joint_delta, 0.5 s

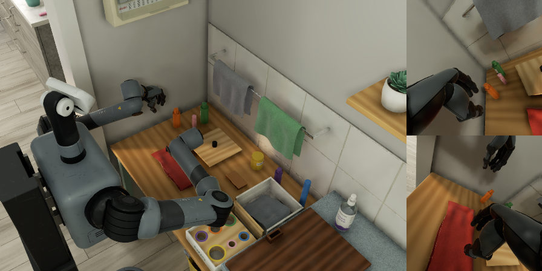R joints 63 22 -79 93 55 -47 20, 496 176 93, -3 0 -100, 37 93 -1, 44, tips 17 16 123, 26 77 125, 6 77 125, -15 77 121. L joints -7 47 -1 128 13 -80 51, 510 400 197, 14 9 -99, -88 -44 -17, 30, tips 17 -24 124, 26 -70 125, 6 -71 125, -15 -70 121. Torso joints 661. Base. Camera -88 -843 1354, 40 59 -70, 83 -56 0

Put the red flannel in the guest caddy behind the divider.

R526441480401687547195499t500500500i500499500m500501500r500500500 L500500500500501500499501t500501500i500500500m500500500r500501500 B500500500
